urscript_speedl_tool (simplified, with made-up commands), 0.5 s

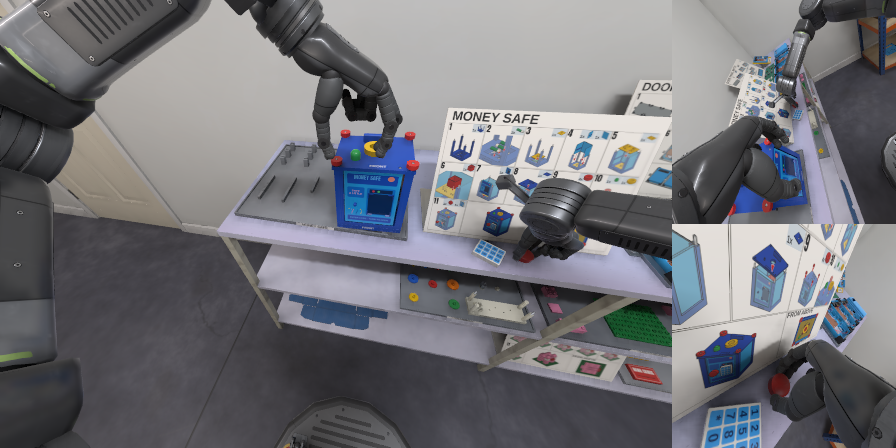R 438 453 317, 0 100 1, 95 0 30, 29, tips 15 23 124, 24 66 125, 6 68 125, -10 40 65, -21 39 58. L 22 162 299, 3 100 0, -100 3 -8, 56, tips 15 -11 124, 24 -82 125, 6 -82 125, -10 -40 66, -21 -39 59. Base. Head 12 38. Camera 469, -2 73 68, 100 3 0

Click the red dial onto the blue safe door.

right: speedl(in_tool([0.000, -0.001, -0.027, 0.00, 0.00, 0.00]), a=5)
right: rq_move(217)
right: set_thumb([0.000, 0.000, 0.000])
right: set_index([-0.001, -0.002, 0.000])
right: set_middle([0.000, 0.000, 0.000])
right: set_ring([0.000, 0.000, -0.008])
right: set_little([0.002, 0.002, -0.006])
left: speedl(in_tool([0.000, 0.000, 0.000, 0.00, 0.00, 0.00]), a=5)
left: rq_move(106)
left: set_thumb([0.000, 0.000, 0.000])
left: set_index([0.000, 0.000, 0.000])
left: set_middle([0.000, 0.000, 0.000])
left: set_ring([0.000, 0.000, 0.000])
left: set_little([0.000, 0.000, 0.000])
set_base([0.000, 0.000, 0.000])
set_head([0.00, 0.00])
